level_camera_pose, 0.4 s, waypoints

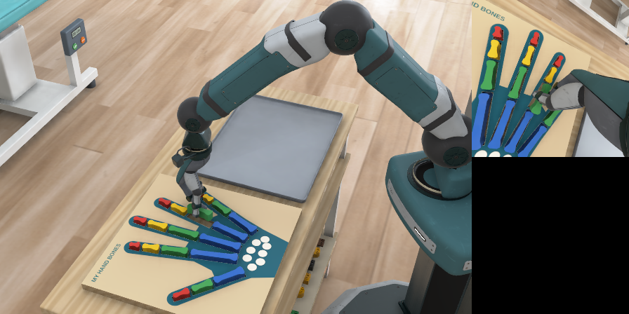R -73 954 979, 44 80 -41, -59 60 54, 0, tips 47 46 119, 20 46 120, 5 41 64. Base. Camera 1001, 0 64 77, 100 0 0
R482739495544580459441560554000t500500500i500500500m500500500 B500500500

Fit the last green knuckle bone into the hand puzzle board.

R482740495544580459441560555000t498502500i500499500m500499500
